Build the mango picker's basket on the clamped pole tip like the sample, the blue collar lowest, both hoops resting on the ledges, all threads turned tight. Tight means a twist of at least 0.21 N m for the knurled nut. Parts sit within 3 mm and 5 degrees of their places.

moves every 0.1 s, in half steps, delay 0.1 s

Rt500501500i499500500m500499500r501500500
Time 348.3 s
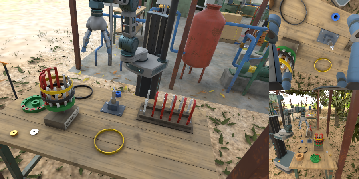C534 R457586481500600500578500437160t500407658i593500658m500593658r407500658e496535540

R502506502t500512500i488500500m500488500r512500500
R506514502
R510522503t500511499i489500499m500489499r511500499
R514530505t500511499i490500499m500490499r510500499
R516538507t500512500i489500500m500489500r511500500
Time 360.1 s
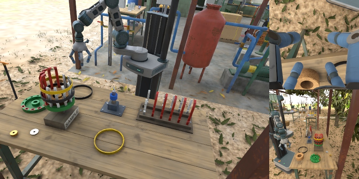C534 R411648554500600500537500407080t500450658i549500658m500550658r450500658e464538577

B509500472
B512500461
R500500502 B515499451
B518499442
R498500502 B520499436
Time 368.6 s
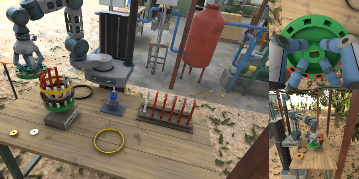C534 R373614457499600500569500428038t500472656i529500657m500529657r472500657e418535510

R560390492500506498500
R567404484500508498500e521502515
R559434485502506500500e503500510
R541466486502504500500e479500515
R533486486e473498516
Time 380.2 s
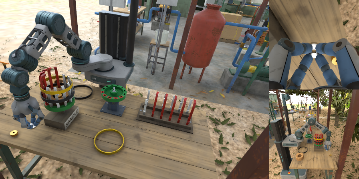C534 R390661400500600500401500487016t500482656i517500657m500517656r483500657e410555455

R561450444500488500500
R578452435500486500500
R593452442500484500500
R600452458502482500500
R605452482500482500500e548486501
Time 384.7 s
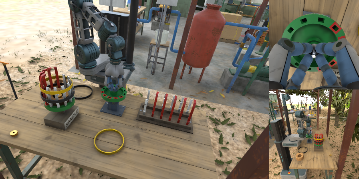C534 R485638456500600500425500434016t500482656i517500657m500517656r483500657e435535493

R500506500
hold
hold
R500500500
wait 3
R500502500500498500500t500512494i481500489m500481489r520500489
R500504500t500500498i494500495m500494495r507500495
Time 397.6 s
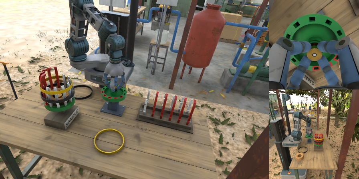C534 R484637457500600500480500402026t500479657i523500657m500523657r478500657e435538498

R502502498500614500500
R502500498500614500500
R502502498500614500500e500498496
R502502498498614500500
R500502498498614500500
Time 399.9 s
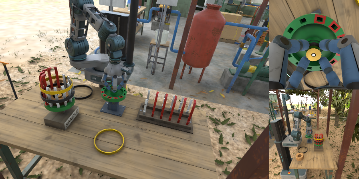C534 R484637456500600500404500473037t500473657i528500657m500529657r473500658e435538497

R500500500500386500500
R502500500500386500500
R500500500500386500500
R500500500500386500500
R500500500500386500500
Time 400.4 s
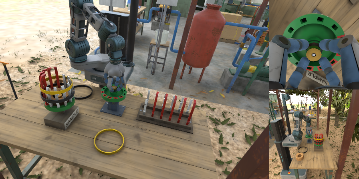C534 R485637456500600500476500403038t500472657i528500657m500529657r472500658e435537496

R500500500498388500500
R500500500500388500500
R500498500500386500500
R500500500500386500500
R500500500498386500500
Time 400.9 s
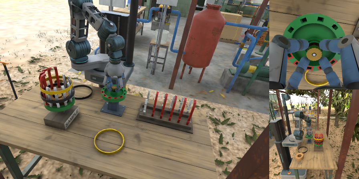C534 R485637456500600500572500431038t500472657i528500657m500529657r472500658e435536495

R500500500498386500500
R500500500500386502500
R500500500500386502500
R500500500500386500500
R500500500500388500500
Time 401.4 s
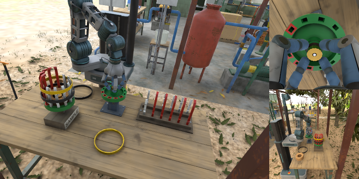C534 R485637456500600500596500530038t500472657i528500657m500529657r472500658e435536494

R500500500500386500500
R500500500500386500500
R500500500500386500500
R500500500498386500500
R500500500498386500500
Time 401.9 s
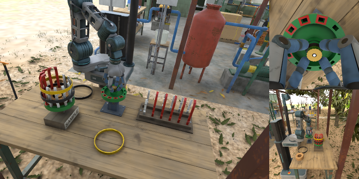C534 R484637456500600501521499598038t500472657i528500657m500529657r472500658e435535493

R500500500500394500500
R500500500500434500500
R500500500500476500500
hold
hold
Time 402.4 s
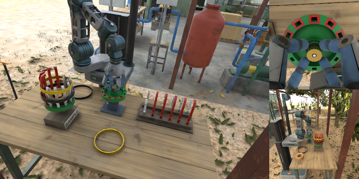C534 R485637456500600500451500587038t500472657i528500657m500529657r472500658e434535493

R500500500500504500500t500505500i496500500m500495500r505500500
hold
R500500500500504500500t500505500i496500500m500495500r505500500
R500500500500512500500t500505500i496500500m500495500r505500500
R500500500500550500500t500501500i496500501m500499500r501500500
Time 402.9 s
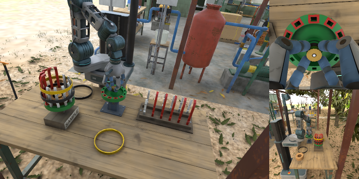C534 R485637456500600500453500588029t500476658i524500657m500525658r476500658e434535493

R500500500500590500500t500502499i499500500m500497499r503500499
R500500500500610500500t500505497i495500497m500493496r508500496e500506508
R500500500500614500500t500508496i490500494m500488494r513500494
R500500500500614500500t500508496i488500494m500486494r513500494
R500498500500612500500m500488495
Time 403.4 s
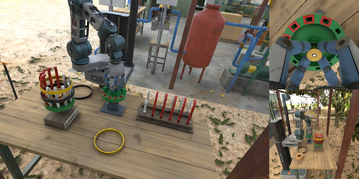C534 R484637457500600500528500596026t500478657i523500657m500523657r477500658e435536494

R500498500500614500500t500507497
R500498500500614500500
R500498500500614500500
R500498500500614500500
R500498500500614500500
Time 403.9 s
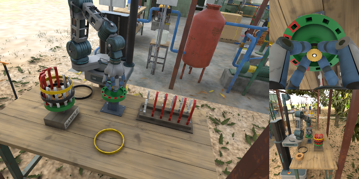C534 R484637457500600500597500523026t500478657i522500657m500523657r478500657e435536494

R500498500500612500500
R500498498500612500500
R500498498500614500500e502504508
R500498498500614500500
R500498498500614498500
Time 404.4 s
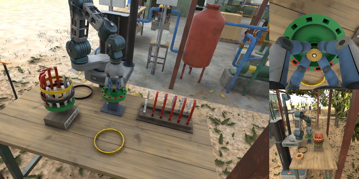C534 R484637457499600500569501427026t500478657i522500657m500523657r478500657e435536495

R500498498500614498500
R500496498500614500500
R500498498500614500500
R500498498500614500500
R500496498500614500500
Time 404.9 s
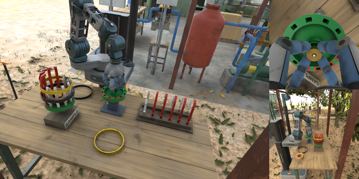C534 R485637457500600500471500404026t500478657i522500657m500523657r478500657e435537496

R500496498500614500500e501506512
R500496498498614500500
R498496498498614500500
R498498498500612500500
R498496500500606498500
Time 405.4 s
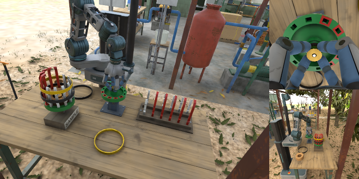C534 R485637457500600500402500478026t500478657i522500657m500523657r477500657e436538497

R498496500500568500500
hold
R500496500500504500500
hold
Rt500506498i491500496m500490496r511500496
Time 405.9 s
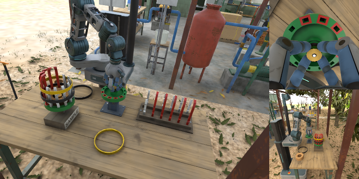C534 R485637457500600500404500529026t500478657i522500657m500523657r477500657e436539498

Rt500505498i493500497m500492496r509500496
hold
R498496500t500505498
R498494500
hold
Ri491500496m500490496r510500495
Rt500507498i490500496m500489496r512500495
Rt500508497i489500495m500488495r513500494
R498494500500498500500t500504498i494500497m500494497r506500497
Rt500500499i501500500m500500499r499500500
R500494500500496500500t500498500i502500500m500503500r498500500
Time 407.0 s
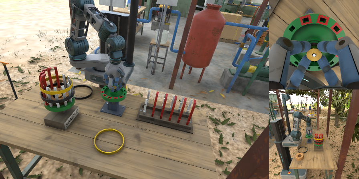C534 R485637457500600500404500528027t500477658i523500657m500523657r477500658e436539498

R500496500500494500500t500496500i504500500m500505500r496500500
R500500500500470500500t500496500i504500500
R500502500500428500500i503500500m500502500r497500500
R500500500500398500500m500501500
R498500500500388500500t500499500i501500500
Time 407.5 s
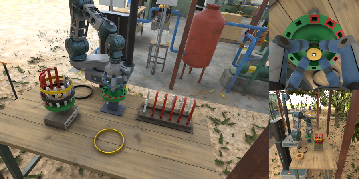C534 R485637456500600500400500491036t500472658i527500657m500528657r472500658e436538498

R500500500500388500500
R500500500500388500500
R500500500500386500500
R500500500500386500500
R500500500500386500500e500502502
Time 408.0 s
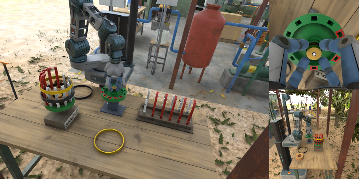C534 R484637457500600500458500409037t500472658i528500657m500528657r472500658e435537496

R500500500500388500500
R500500502500388500500
R500500498500386500500
R500500500500386500500
R500498500500386500500
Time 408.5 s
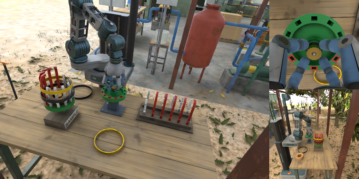C534 R484637456500600500558500418037t500472658i528500657m500528657r472500658e435537495

R500500500500386500500
R500500500500388500500
R500500500500388500500
R500500500498386500500
R500500500498386500500
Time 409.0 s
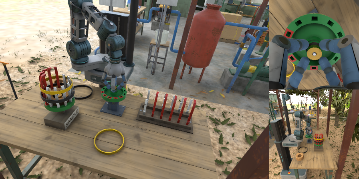C534 R485637456500600500600500510037t500472658i528500657m500528657r472500658e434536494

R500500502500388500500
R500500500500388500500
R500500500500386500500
R500500500498386500500
R500500500498386500500
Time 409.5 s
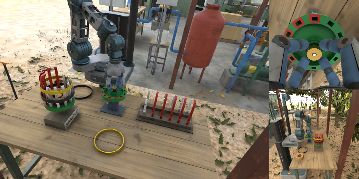C534 R484637456500600501541499591037t500472658i528500657m500528657r472500658e434535494

R500500500500388500500
R500500500500388500500
R500498500500412500500
R500498500498456500500
hold
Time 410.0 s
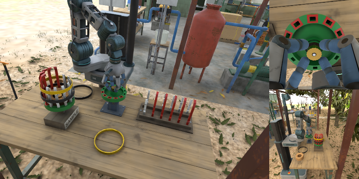C534 R485636456500600500453500588037t500472658i528500657m500528657r472500658e434535493

hold
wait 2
R500502500
R500504500
hold
hold
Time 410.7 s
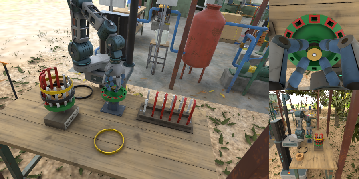C534 R485637456500600500452500588037t500472658i528500657m500528657r472500658e434535493

hold
Rt500505500i496500500m500496500r506500500
R500500500500502500500
R500500500500504500500t500505500i496500501m500496501r506500500
R500500500500512500500t500505500i496500500m500496500r502500499
R498500500500550500500i495500500m500499500r501500499
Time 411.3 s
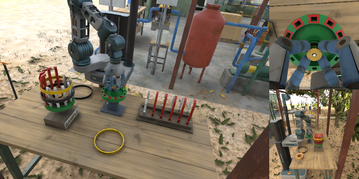C534 R485637456500600500454500589029t500477658i524500658m500525658r476500658e434535493

R498500500502590500500t500502499i496500498m500496498r506500498
R500500500502610500500t500505497i493500496m500491496r512500496
R500500500500614500500t500508495i489500494m500486494r516500493
R500500500500614500500t500508496m500487494r514500494e502504508
R500498500500614500500i489500495
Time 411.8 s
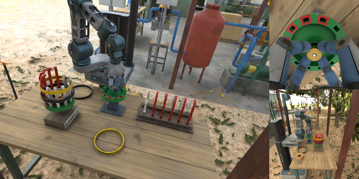C534 R485637456500600500537500593026t500478657i523500657m500523657r478500658e434535493

R500498500500614500500
R500500500502614500500
R500498500500614500500
R500498500500614500500
R500498500500614500500
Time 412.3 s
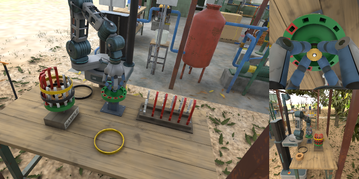C534 R484637457500600500599500513026t500478657i523500657m500523657r478500658e435536494

R500498500500612500500
R500498500500612500500
R500498498500614500500
R500498498500614498500e500506506
R500498498500614498500
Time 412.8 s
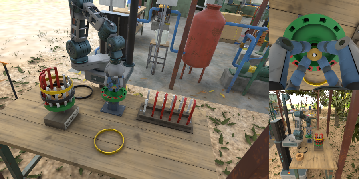C534 R484637457500600500561500421026t500478657i523500657m500523657r478500658e435536495

R500498498500614498500
R500498498502614500500
R500498498500614500500
R500498498500614500500
R500498498500614498500e501506510
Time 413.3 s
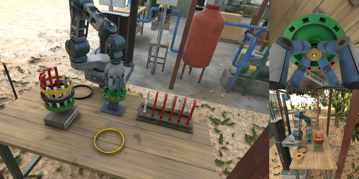C534 R485637457500600500461500408026t500478657i523500657m500523657r478500658e435537496

R500498498500614498500
R500498498500614500500
R500498498500614500500
R498498498498614500500
R498498498498606500500
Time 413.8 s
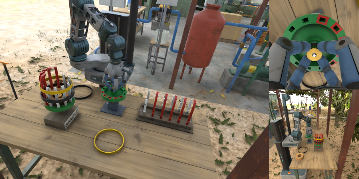C534 R485637457500600500401500489026t500478657i522500657m500523657r478500658e436538497

R498498498500568500500
hold
hold
hold
R498498500500498500500t500504499i495500498m500494498r507500497
R498498500500496500500t500499500i499500500m500499500r499500500
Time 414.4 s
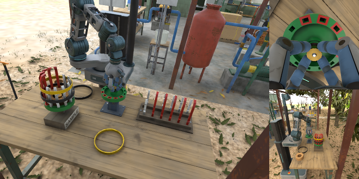C534 R485637457500600500404500529026t500478657i522500657m500523657r478500658e436539498

R498498498500494500500t500498500i502500500m500502500r498500500
R498498500500488500500t500496500i504500500m500504500r496500500
R500498500500450500500i504500500m500504500
R500500500500410500500m500503500r496500500
R500500500500390500500t500498500
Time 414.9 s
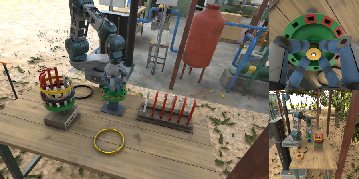C534 R484637456500600500400500502034t500474657i527500657m500527658r473500658e435538497

R500500500500386500500i501500500m500501500
R500500500500386500500i501500500r500500499e500500500
R500500500500386500500
R500500502500386500500
R502500498500386500500
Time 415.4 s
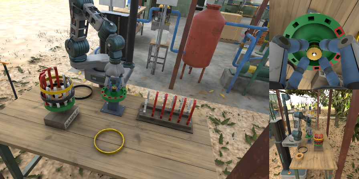C534 R484637457500600500449500414037t500472657i528500657m500528658r472500657e435538497

R500500500500386500500
R500500500500388500500
R500500500500388500500
R500500500500386500500
R500500500500386500500
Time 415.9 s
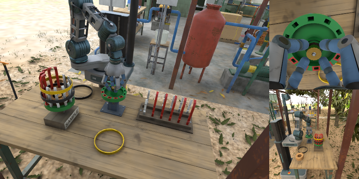C534 R485637456500600500549500413037t500472657i528500657m500528658r472500657e435537495

R500500500500386500500
R500500500500386500500
R500498500500388500500
R500500500498388500500
R500500500498386500500
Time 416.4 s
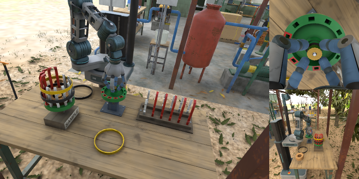C534 R484637456500600500600500499037t500472657i528500657m500528658r472500657e434536494

R500500500500386500500
R500500502500386502500
R500500500500386500500
R500500500500386500500
R500500500498388500500
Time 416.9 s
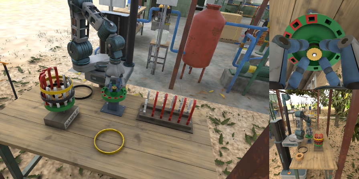C534 R484637456500600501550499587037t500472657i528500657m500528658r472500657e434535493

R500500500498388500500
R500500500500386500500
R500500500500394500500
R500500500500434500500
R500498500500476500500
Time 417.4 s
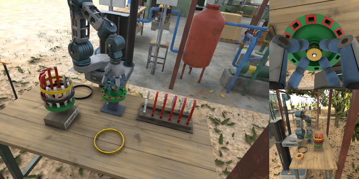C534 R485637456500600500455500589037t500472657i528500657m500528658r472500657e434535493

hold
R500500500
Rt500505500i495500500m500495500r504500500
R500500500500502500500
R500500500500504500500t500505500i495500500m500495500r504500500
R500500500500504500500t500505500i495500500m500495500r504500500
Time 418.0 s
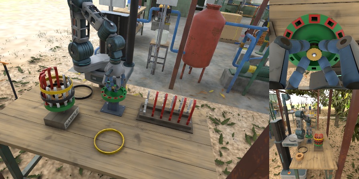C534 R485637456500600500451500587030t500476657i525500657m500525658r474500657e434535493

R500500500500512500500t500501500m500499500r504500500
R500500500500550500500t500502499i498500499m500497498r502500499
R500500500500590500500t500505497i493500496m500491496r506500497
R500500500500610500500t500508496i488500494m500487494r511500495
R500500500500614500500t500508496i488500494m500486494r512500495e502504508
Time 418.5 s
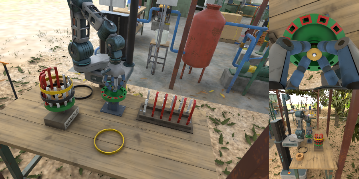C534 R485637456500600500486500599027t500478658i523500658m500524658r476500657e434535493

R500500500500614500500r511500495
R500498500500614500500
R500498500500614500500
R500498500500614500500
R500498500500614500500
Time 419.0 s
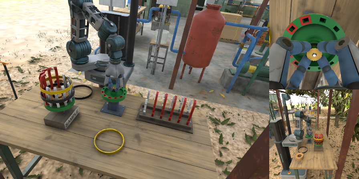C534 R484637457500600500579500561025t500478657i522500657m500523657r477500657e435536494

R500498498500614500500
R500498498500614500500
R500498498500614500500
R500498498500614500500
R500498498500614500500
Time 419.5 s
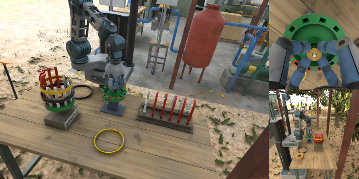C534 R484637457500600500592500462025t500478657i522500657m500523657r478500657e435536494

R500498498500614500500e500506508
R500498498500614500500
R500498498500614498500
R500498498500614498500
R498498498500614500500
